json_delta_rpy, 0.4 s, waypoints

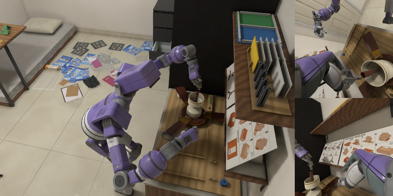R 494 -145 1169, 3 82 -57, 85 27 44, 11, tips 15 28 124, 15 65 125, 7 44 74, -10 40 66. L 513 247 1169, 57 15 -81, 3 98 20, 16, tips 16 -25 124, 15 -68 125, 6 -45 63, -10 -43 56. Base. Camera 454 -946 2181, -17 69 -71, 97 23 -1

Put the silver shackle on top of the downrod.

{"right": {"position": {"x": -0.3, "y": 0.0, "z": 0.2}, "thumb": {"thumb_x": -0.1, "thumb_y": 0.1, "thumb_z": 0.0}, "index": {"index_x": -0.1, "index_y": -0.2, "index_z": 0.0}, "middle": {"middle_x": -0.1, "middle_y": 0.1, "middle_z": 0.1}, "ring": {"ring_x": 0.0, "ring_y": 0.2, "ring_z": -0.8}}, "left": {"position": {"x": -0.5, "y": -10.9, "z": -10.7}, "rotation": {"roll": 9.9, "pitch": 4.6, "yaw": 0.4}, "grip": 0.02, "thumb": {"thumb_x": -1.0, "thumb_y": -10.0, "thumb_z": -2.0}, "index": {"index_x": 1.4, "index_y": 9.6, "index_z": -2.2}, "middle": {"middle_x": 0.0, "middle_y": 0.0, "middle_z": -0.1}, "ring": {"ring_x": 0.0, "ring_y": -0.1, "ring_z": 0.0}}, "base": {"forward": 0.0, "left": 0.1, "turn_left": 0.0}}
